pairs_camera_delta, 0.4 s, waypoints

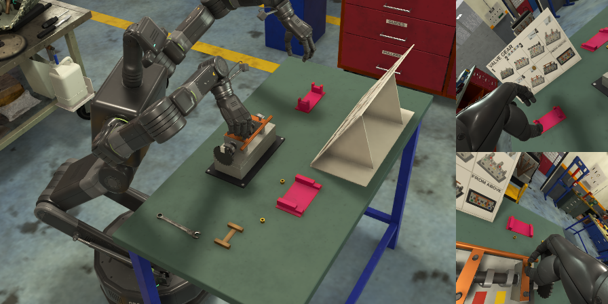R 43 -53 1745, 7 74 67, 58 51 -63, 1, tips 15 36 124, 16 58 126, 7 45 63, -10 43 56, -22 42 51. L 241 -334 1934, 7 74 67, -81 -34 47, 46, tips 14 -16 125, 24 -76 125, 6 -77 125, -10 -40 66, -21 -39 59. Camera 2119, -7 -74 -67

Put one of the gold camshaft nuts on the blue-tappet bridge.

R: position x=+0 y=+0 z=+1 rotation rx=+3.3 ry=+37.5 rz=+34.0 grip=-1 thumb thumb_x=+4 thumb_y=+14 thumb_z=-5 index index_x=+2 index_y=-15 index_z=-5 middle middle_x=+0 middle_y=+0 middle_z=+0 ring ring_x=+0 ring_y=+0 ring_z=+0 little little_x=+0 little_y=+0 little_z=+0 | L: position x=-1 y=+0 z=+1 grip=+1 thumb thumb_x=+0 thumb_y=+0 thumb_z=-1 index index_x=+0 index_y=+0 index_z=+0 middle middle_x=+0 middle_y=+0 middle_z=+0 ring ring_x=+0 ring_y=+0 ring_z=-1 little little_x=+0 little_y=+0 little_z=+0
